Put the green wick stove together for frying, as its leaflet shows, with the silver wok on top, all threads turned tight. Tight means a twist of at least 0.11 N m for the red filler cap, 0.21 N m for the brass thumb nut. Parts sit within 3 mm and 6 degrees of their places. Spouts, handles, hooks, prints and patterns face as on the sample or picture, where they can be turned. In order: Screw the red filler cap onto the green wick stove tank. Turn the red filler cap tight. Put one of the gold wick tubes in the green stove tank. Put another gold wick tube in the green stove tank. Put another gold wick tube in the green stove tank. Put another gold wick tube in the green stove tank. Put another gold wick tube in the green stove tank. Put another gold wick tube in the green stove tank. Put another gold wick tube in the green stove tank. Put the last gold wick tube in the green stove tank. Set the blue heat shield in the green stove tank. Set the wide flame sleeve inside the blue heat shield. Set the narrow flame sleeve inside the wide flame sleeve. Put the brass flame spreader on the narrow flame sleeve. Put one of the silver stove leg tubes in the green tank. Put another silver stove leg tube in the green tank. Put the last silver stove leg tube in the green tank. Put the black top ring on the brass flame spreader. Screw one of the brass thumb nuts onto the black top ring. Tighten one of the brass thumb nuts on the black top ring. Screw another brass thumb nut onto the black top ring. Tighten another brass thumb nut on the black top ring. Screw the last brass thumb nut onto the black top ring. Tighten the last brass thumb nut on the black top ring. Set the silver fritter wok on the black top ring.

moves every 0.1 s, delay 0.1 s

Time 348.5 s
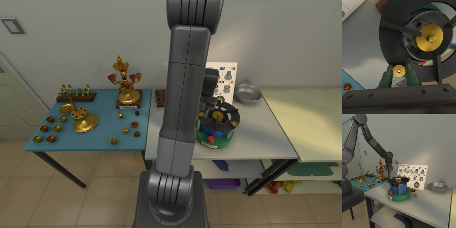C548 R541650385500600500580500440027e513516338 E500548

R498498497500552501500
R498498497500552501500
R498498497500552500500
R498498498500552500500
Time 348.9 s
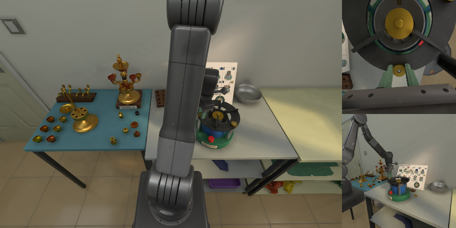C548 R542650385501600500514500401027e513516338 E500548

R498498498500552501500
R498498498500552501500
R498498499500552500500
R498498499500552500500
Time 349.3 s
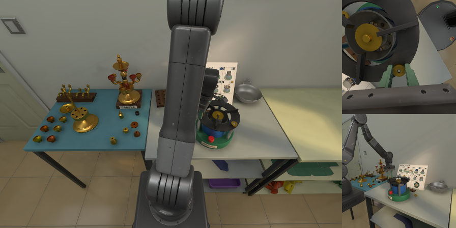C548 R542650385500600500440500420027e513516338 E500548

R498498499500552500500
R498498499500552500500
R498498499500548500500
R499498500500530500500
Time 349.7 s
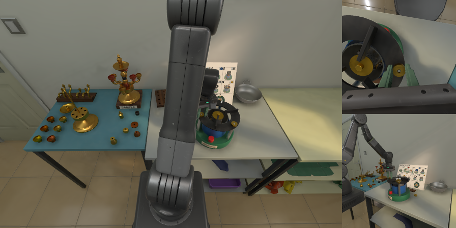C548 R541650385500600500401500485027e513516338 E500548

hold
R499498500
hold
R499498500500500500511
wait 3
